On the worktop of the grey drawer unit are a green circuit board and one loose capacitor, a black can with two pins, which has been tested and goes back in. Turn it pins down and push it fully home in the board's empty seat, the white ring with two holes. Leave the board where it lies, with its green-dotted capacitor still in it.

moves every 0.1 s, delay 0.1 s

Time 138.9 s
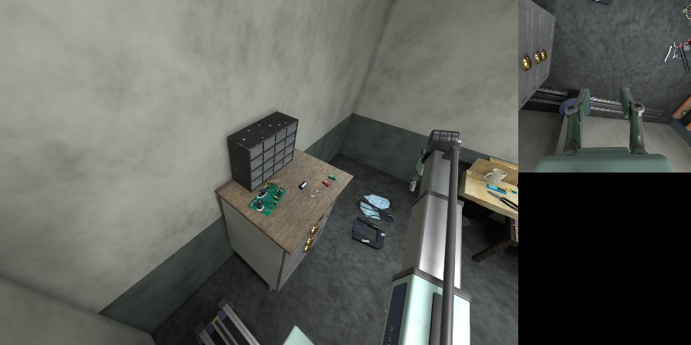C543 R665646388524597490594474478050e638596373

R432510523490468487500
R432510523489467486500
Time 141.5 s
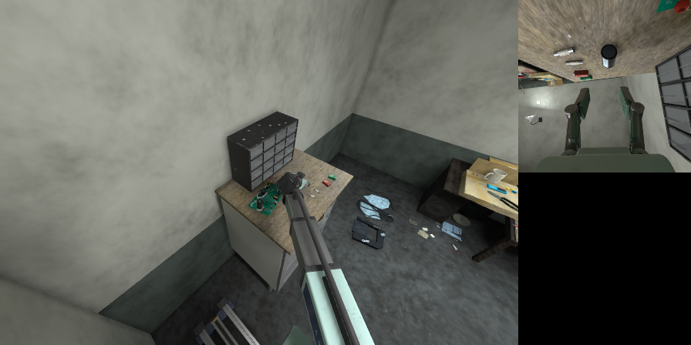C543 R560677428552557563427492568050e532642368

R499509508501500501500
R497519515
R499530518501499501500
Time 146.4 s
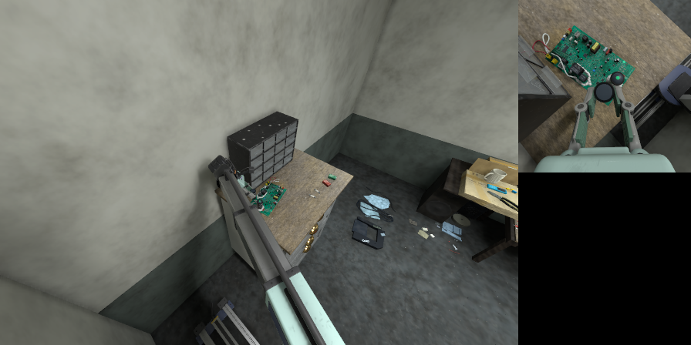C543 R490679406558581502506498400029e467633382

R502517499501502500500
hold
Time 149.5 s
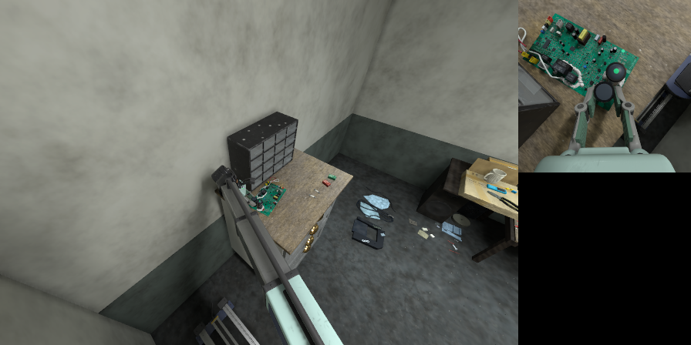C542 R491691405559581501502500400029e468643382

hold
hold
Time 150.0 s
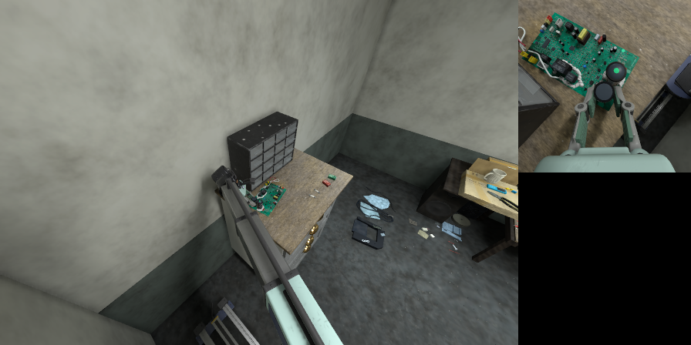C543 R491691405559581501502500400029e468642382

hold
hold
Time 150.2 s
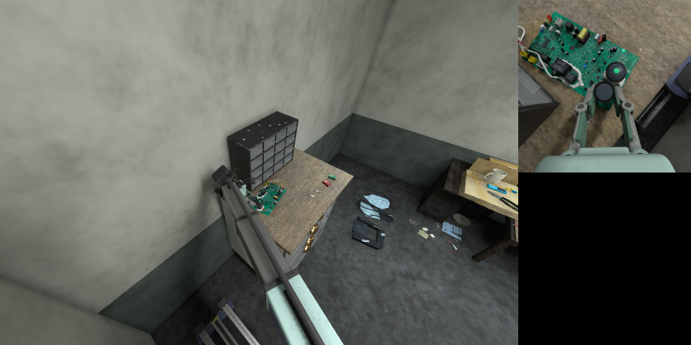C543 R491691404558581501502500400029e469642381

hold
hold
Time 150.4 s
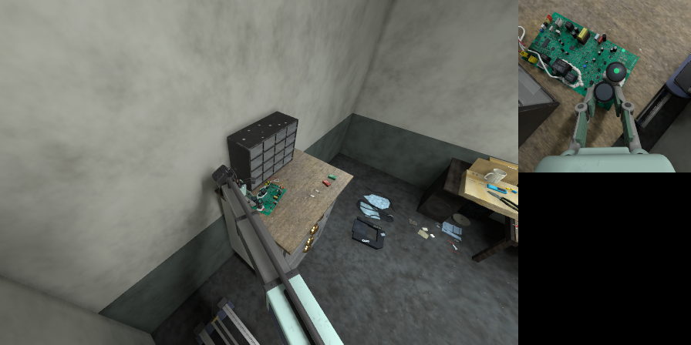C543 R491690404558582501502499400029e469642381

R500500500500500500529
R500501500
hold
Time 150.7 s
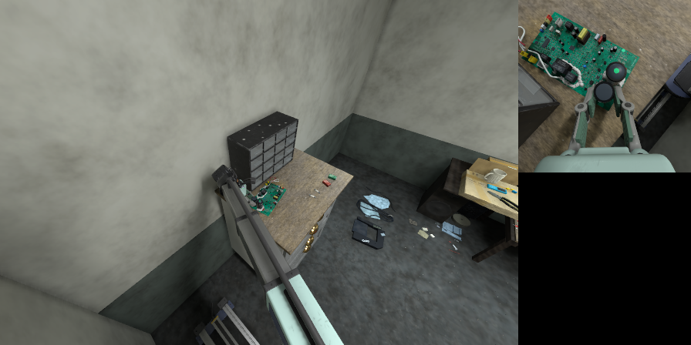C543 R491690404558582501502499400037e469642381

hold
R500501500
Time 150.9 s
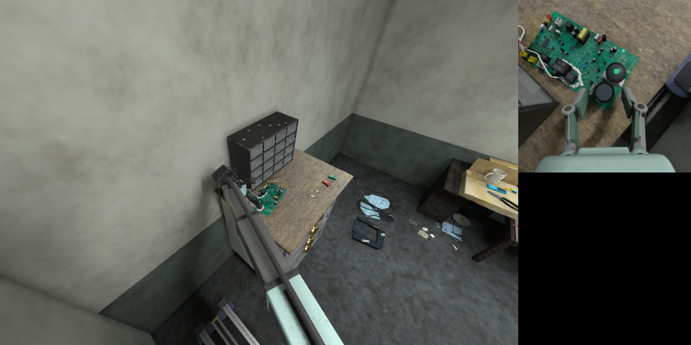C543 R491691404558582501502499400058e469642381

R499500500
R497497500
R495492500
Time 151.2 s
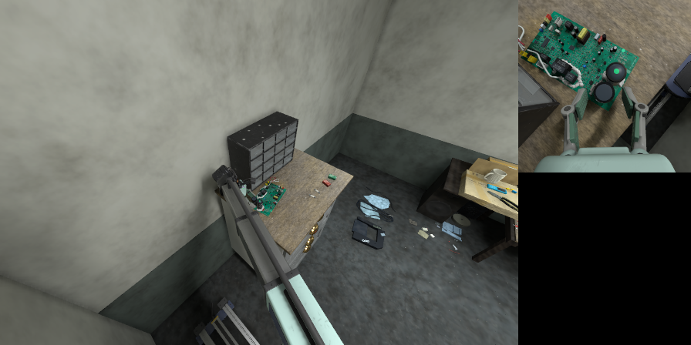C543 R491691404558582501502499400058e469642382

R490481500
R485469500
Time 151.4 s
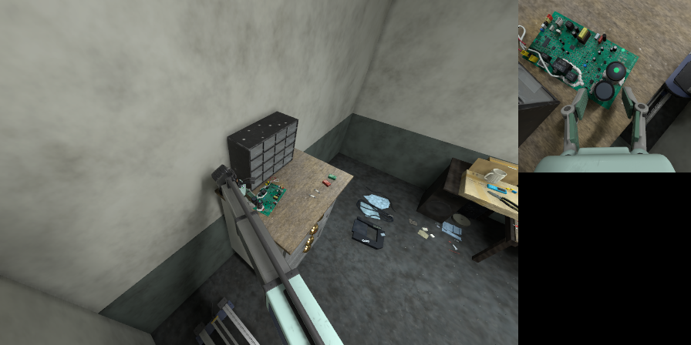C543 R490689404558582501502499400058e468640381

R481456500
R480449500
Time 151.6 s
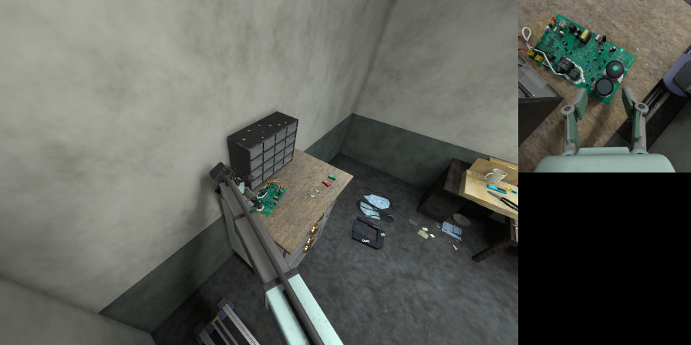C543 R487683404558582501502499400058e465634382

R483451499
R487459499
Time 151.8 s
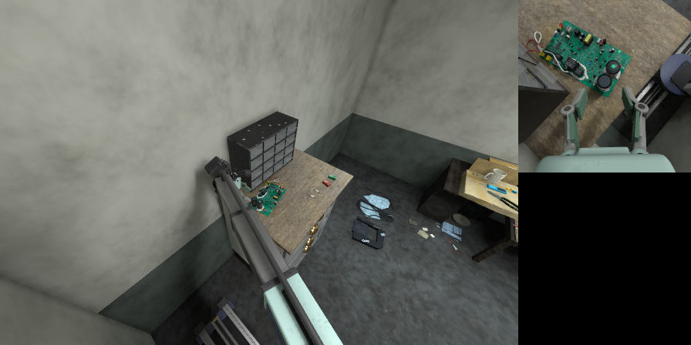C543 R484674404558582501502499400058e462625382

R493474500
R497488500
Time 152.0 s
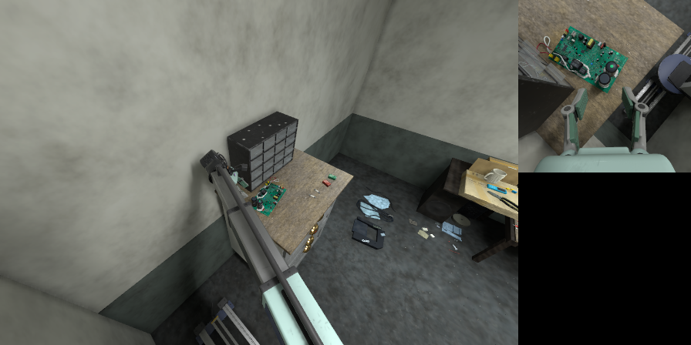C543 R481667404558582501502499400058e460620382

hold
hold
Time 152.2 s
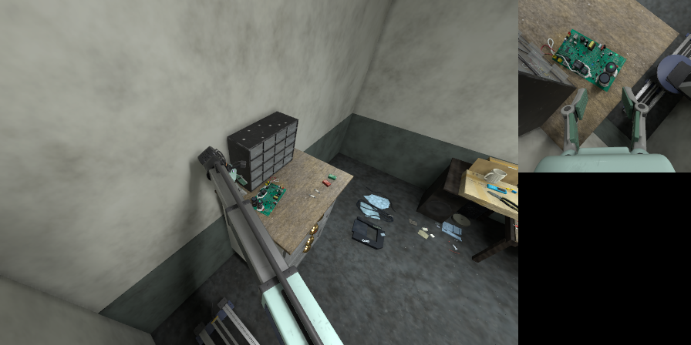C543 R481665404558582501502499400058e460620382

hold
hold
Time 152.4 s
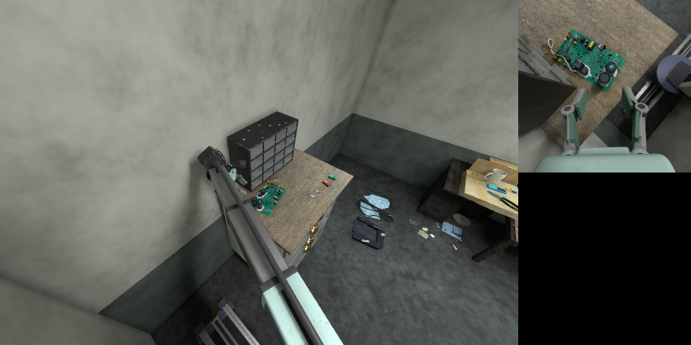C543 R481665404558582501502499400058e460620382

hold
hold
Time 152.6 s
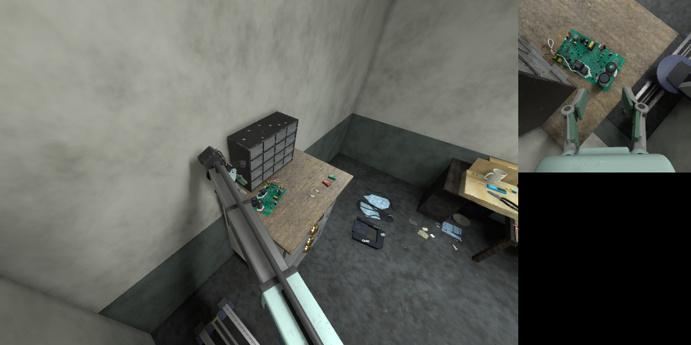C543 R481665404558582501502499400058e460620382

hold
hold
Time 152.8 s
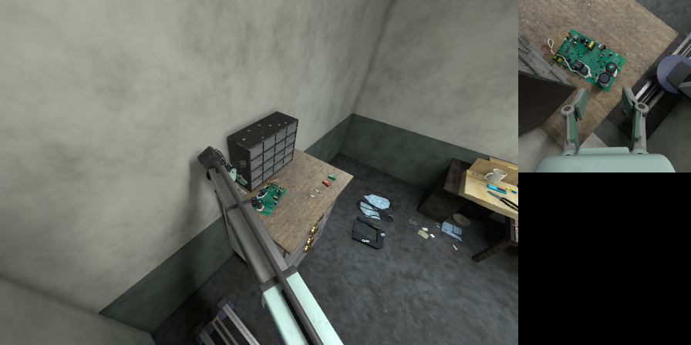C543 R481665404558582501502499400058e460620382

hold
hold
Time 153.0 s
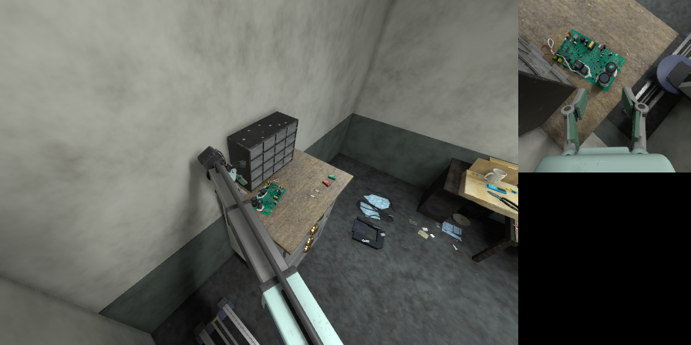C543 R481665404558582501502499400058e460620382

done
